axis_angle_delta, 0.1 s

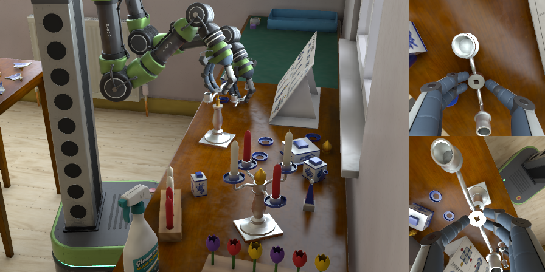R 406 -275 910, 1 0 -100, -78 63 0, 22, tips 0 -21 145, 12 19 146, -12 17 146. L 514 24 748, 0 1 -100, 68 -73 0, 30, tips 0 24 146, 12 -22 147, -12 -24 147. Base. Camera 291 -1853 1578, 4 88 -47, 100 -5 0

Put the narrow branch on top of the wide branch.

right position: -0.2 0.0 -0.8; rotation: 0.02 0.19 0.98 0.1; gripper: 0.7; thumb: 0.0 1.2 -0.4; index: 0.0 -1.1 -0.4; middle: 0.0 -1.0 -0.3
left position: 0.0 0.0 -0.6; rotation: -0.17 -0.09 -0.98 0.3; gripper: 2.0; thumb: 0.0 -0.6 0.0; index: 0.0 0.6 0.0; middle: 0.0 0.6 0.0
base: 0.0 0.0 0.0
